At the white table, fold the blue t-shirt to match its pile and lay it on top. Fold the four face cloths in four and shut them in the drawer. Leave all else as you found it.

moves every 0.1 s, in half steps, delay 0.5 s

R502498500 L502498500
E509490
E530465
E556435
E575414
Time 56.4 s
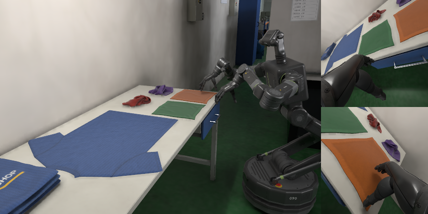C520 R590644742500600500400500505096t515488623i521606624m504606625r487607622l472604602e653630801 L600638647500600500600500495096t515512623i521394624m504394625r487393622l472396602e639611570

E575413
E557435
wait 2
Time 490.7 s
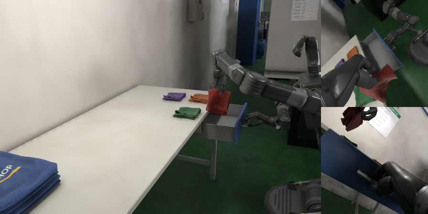C520 R640679654425557534448418524017t515531624i522564625m505561624r488565622l473564609e720661704 L585614618490597479460477411005t515469625i521448626m504450627r487452622l472451609e603582538

R560484521499500498500e545468525 L494556492485500507500
R558496550498500496500e562442544 L500536500489500505500
R553504568498500496500e572426550 L504522505
R550502574498500496500e572416546 L505516506495500504500
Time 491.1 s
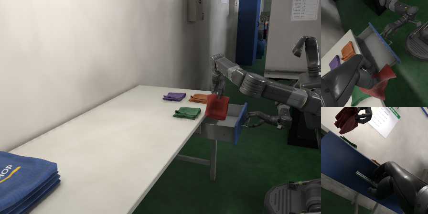C520 R644677653425557534448418525035t515522624i521572626m504572625r488571622l473573609e722661704 L582622614487595471461468414005t515469625i521449626m504450627r487452621l472451609e602584538

R544500576498500496500e571406540 L504512505
R542502575498500496500e569404530 L504510505496500502500
R541500578498500496500e567400522 L503510507
R539498579498500496500 L506512508498500501500
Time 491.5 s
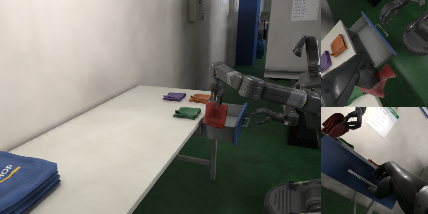C520 R654674657426559533447419525034t515522624i521572626m504572625r488571622l473573609e730656708 L581632612483591463462459417005t515470625i521449626m504450627r487453621l472451609e602586539

R537496580497500495500 L507512510498500501500
R536494578 L508510512
R537492580498500496500 L509512515496500502500
R537490580498500496500 L510510517
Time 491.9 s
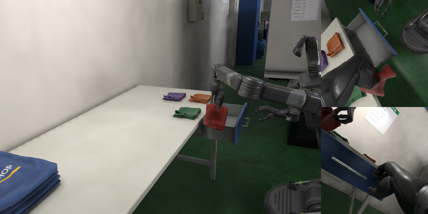C520 R663675672428561532445421526034t515522624i521572626m504572625r488571622l473573609e745637716 L581635613482590460463456418005t515470625i521449626m504451627r487453621l472451609e601586541

R536488578497500495500 L512508521
R536486578499502494500 L510508522
R535486576497502495500 L513506523499500503500
R537486580497500495500e533442471 L514506525
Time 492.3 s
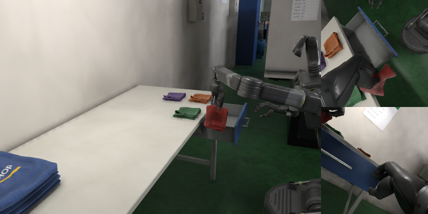C520 R672675691429564531442423527034t515522624i521572626m504572625r488571622l473574609e760612717 L583639616481589459463455419005t515470625i521449626m504451626r487453621l472451609e601588544

R537484580498500496500e531448472 L514504526
R537482575500500496500e523458474 L514502526
R530484559498500496500 L513500523
R520488544498500496500 L509498515
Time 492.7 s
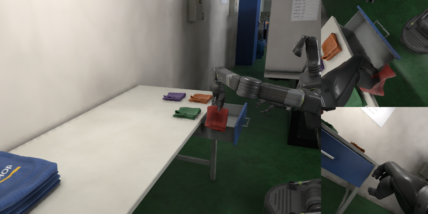C520 R679674705432567530440425528034t515522624i521572626m504572625r488571622l473574609e767600714 L585641620481589458463454419005t515470625i521449626m504451626r487453621l472451609e601588548

R510492522 L505498506
R505496506 L503498501
hold
hold
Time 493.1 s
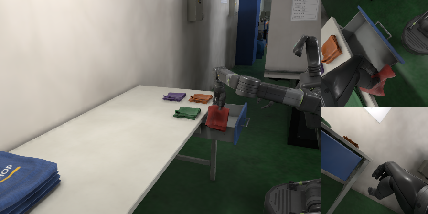C520 R686671722434569529437428529034t515522624i521572626m504572625r488571622l473574609e773589708 L587642626480588458463453420005t515470625i521449626m504451626r487453621l472451609e602589553

hold
hold
R500498496
hold
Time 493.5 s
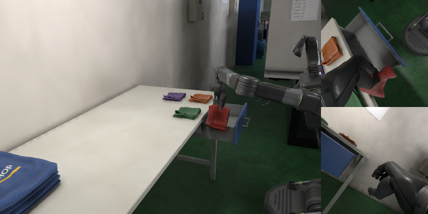C520 R689670728435571528436429530034t515522624i521572626m504572625r488571622l473574609e774586706 L588642629480588458464453419005t515470625i521449626m504451626r487453621l472451609e602589555

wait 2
L503504503
L507512510497500499500e504500518
L511524519
R499496498 L512530525
L514534526
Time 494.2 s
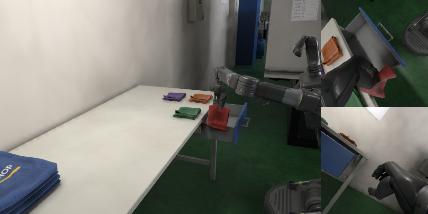C520 R689670728435571528436429530034t515522624i521572626m504572625r488571622l473574609e774587706 L588642629480588458463453419005t515470625i521449626m504451626r487453621l472451609e602589555

L514534526
L514536525
L514536525
L514536525
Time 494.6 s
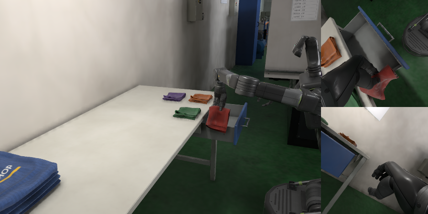C520 R689670728435571528436429530034t515522624i521572626m504572625r488571622l473574609e774587706 L590647633481588457463453420005t515470625i521449626m504451626r487453621l472451609e602590560

L514536525
L512538521502500499500e506518523
L512538521504500498500e506518522
L512538521504500500500e506520522
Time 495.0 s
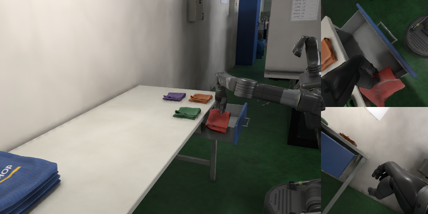C520 R689670728435571528436429530034t515522624i521572626m504572625r488571622l473574609e774586706 L593654638481588457463453420005t515470625i521449626m504451626r487453621l472451609e603595565

R501498497 L512538521504500500500
L513536523505500497500
L512538521505500497500
L513536523505500497500
